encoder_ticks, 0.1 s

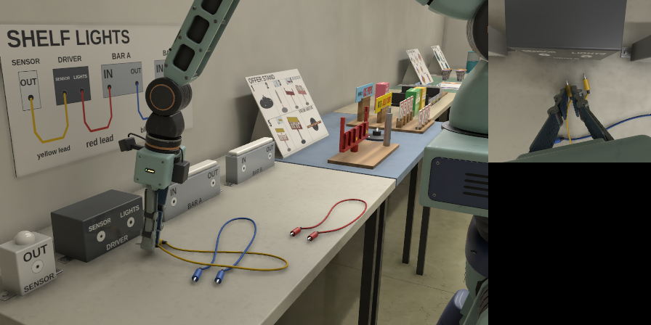R joints -12 56 4 94 -6 20 1, 582 148 815, 17 6 -98, 31 -95 0, 11. Torso joints 429. Base. Camera -6 778 1200, 50 -83 -27, -86 -52 0
1913,2685,2089,3120,1980,2273,2059,11,429,0,0,2048

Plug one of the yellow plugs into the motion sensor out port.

1905,2606,2089,3167,1986,2309,2070,0,429,0,0,2048
